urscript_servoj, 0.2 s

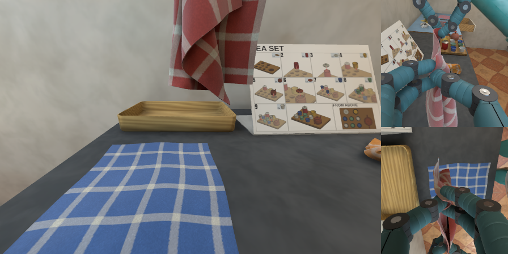R joints 137 57 -61 93 123 -113 -102, 409 -90 1198, 0 4 -100, -100 -1 0, 0, tips 0 -4 145, 12 3 148, -12 2 146. L joints 91 82 -42 125 -34 34 -128, 398 16 1173, 0 -98 -22, -100 -1 3, 0, tips 0 -8 140, 12 -18 144, -12 -16 146. Torso joints 410. Base. Head 0 23. Camera 192 0 975, 92 0 -39, 0 -100 0
servoj([2.3960, 0.9943, -1.0663, 1.6170, 2.1476, -1.9770, -1.7873]) # right
rq_move(255) # right
set_thumb([0.000, -0.004, 0.145]) # right
set_index([0.012, 0.003, 0.148]) # right
set_middle([-0.012, 0.002, 0.146]) # right
servoj([1.5814, 1.4246, -0.7305, 2.1760, -0.5921, 0.5990, -2.2357]) # left
rq_move(255) # left
set_thumb([0.000, -0.008, 0.140]) # left
set_index([0.012, -0.018, 0.144]) # left
set_middle([-0.012, -0.016, 0.146]) # left
set_torso([0.410])
set_base([0.000, 0.000, 0.0000])
set_head([-0.0002, 0.3994])

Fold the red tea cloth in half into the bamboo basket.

servoj([2.4335, 0.9856, -1.1114, 1.5986, 2.1559, -1.9911, -1.8013]) # right
set_thumb([0.000, 0.023, 0.127]) # right
set_index([0.012, -0.021, 0.133]) # right
set_middle([-0.012, -0.019, 0.134]) # right
servoj([1.5339, 1.4111, -0.7048, 2.1872, -0.5723, 0.5624, -2.2755]) # left
set_thumb([0.000, -0.023, 0.129]) # left
set_index([0.012, -0.004, 0.139]) # left
set_middle([-0.012, 0.003, 0.137]) # left
set_base([0.000, 0.000, -0.0002])
set_head([-0.0002, 0.4005])
